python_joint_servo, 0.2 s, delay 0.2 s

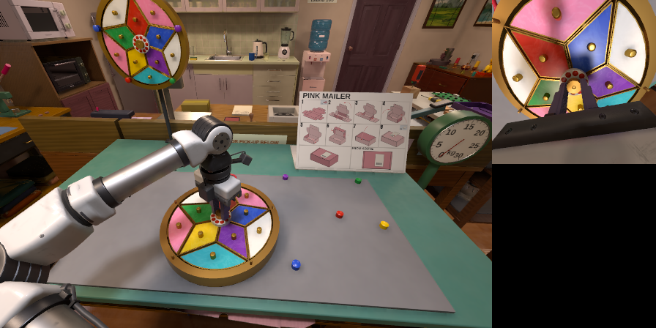R joints -76 98 71 121 73 102 167, 615 99 935, 0 0 -100, -58 -82 0, 24. Torso joints 533. Base. Head 4 35. Camera 258 6 1341, 82 6 -57, 7 -100 0
arm.servo_j([-1.332, 1.714, 1.239, 2.117, 1.272, 1.774, 2.917])
arm.gripper.move(0.024)
torso.move(0.533)
base.move(0.000, 0.000, 0.000)
head.move(0.069, 0.610)

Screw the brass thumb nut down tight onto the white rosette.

arm.servo_j([-1.332, 1.714, 1.240, 2.117, 1.272, 1.775, 2.923])
arm.gripper.move(0.035)
